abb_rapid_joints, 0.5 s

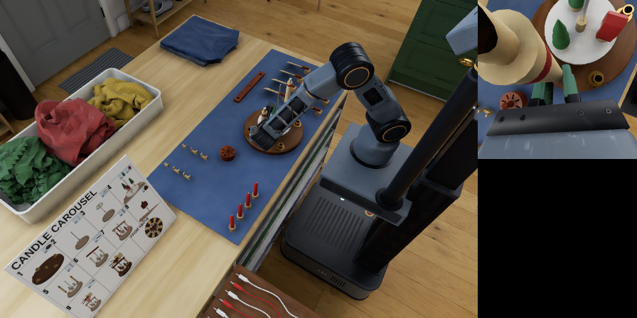R joints -41 32 114 -54 59 140, 440 156 113, 35 -62 -70, -87 -50 0, 19. Torso joints 474. Base. Camera 66 910 1083, 32 -50 -81, -84 -54 0
MoveAbsJ [-40.8,32.1,113.9,-53.9,59.5,140.5], vmax, fine, tool0;
g_MoveTo 18.7;
Set_torso [474.1];
Set_base [0.0,0.0,0.0];

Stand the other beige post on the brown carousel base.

MoveAbsJ [-40.9,32.6,113.8,-54.1,59.3,140.8], vmax, fine, tool0;
g_MoveTo 33.7;
Set_base [0.1,0.0,0.0];
